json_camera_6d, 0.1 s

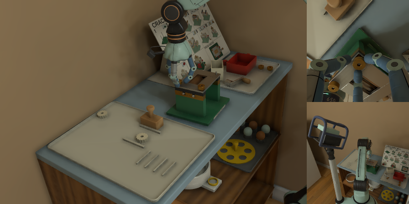R 91 -75 1219, 10 86 51, 37 -50 78, 29, tips 0 -23 146, 21 11 147, -19 11 146. Base. Camera 713, -9 -85 -52
{"arm": {"position": [0.091, -0.075, 1.219], "rotation": [-0.924, -0.112, 0.365, 0.369, -0.504, 0.781], "gripper": 0.029, "thumb": [0.000, -0.023, 0.146], "index": [0.021, 0.011, 0.147], "middle": [-0.019, 0.011, 0.146]}, "base": [0.000, 0.000, 0.000]}

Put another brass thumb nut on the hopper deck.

{"arm": {"position": [0.090, -0.078, 1.219], "rotation": [-0.924, -0.112, 0.364, 0.369, -0.504, 0.781], "gripper": 0.031, "thumb": [0.000, -0.024, 0.146], "index": [0.020, 0.011, 0.147], "middle": [-0.019, 0.011, 0.146]}, "base": [0.000, 0.000, 0.000]}
